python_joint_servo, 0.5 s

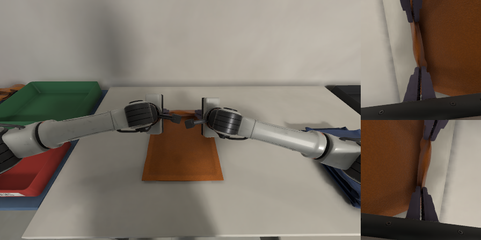R joints 62 33 -79 107 -162 67 165, 607 -76 857, 78 17 -61, 61 0 79, 4. L joints 67 31 -82 105 -154 69 167, 603 62 862, 74 -16 -66, -67 0 -75, 4. Torso joints 314. Base. Head 0 46. Camera 151 0 1284, 70 0 -72, 0 -100 0
right.servo_j([1.074, 0.584, -1.374, 1.862, -2.819, 1.162, 2.887])
right.gripper.move(0.004)
left.servo_j([1.172, 0.544, -1.432, 1.838, -2.694, 1.202, 2.913])
left.gripper.move(0.004)
torso.move(0.314)
base.move(0.000, 0.000, 0.000)
head.move(0.001, 0.799)

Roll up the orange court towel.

right.servo_j([1.000, 0.591, -1.313, 1.894, -2.826, 1.183, 2.848])
right.gripper.move(0.000)
left.servo_j([1.108, 0.560, -1.404, 1.885, -2.742, 1.214, 2.913])
left.gripper.move(0.000)
torso.move(0.315)
head.move(0.000, 0.801)
